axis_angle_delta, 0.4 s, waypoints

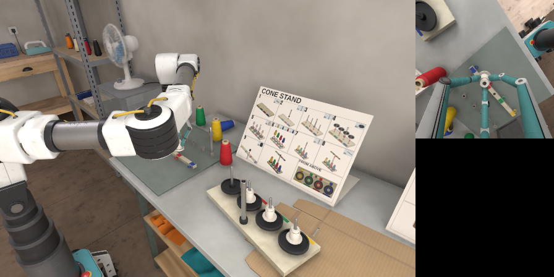R 537 -223 121, 0 0 -100, -34 94 0, 18, tips 0 -16 199, 13 8 199, -13 8 199. Base. Camera 73 -961 630, 55 67 -50, 75 -66 -6

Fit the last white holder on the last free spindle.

position: 2.1 -16.2 3.8; rotation: -0.69 -0.27 0.67 0.7; gripper: 0.4; thumb: 0.0 1.3 -0.4; index: -1.7 -1.0 -0.7; middle: 1.7 -1.0 -0.7
base: 0.0 0.0 0.0
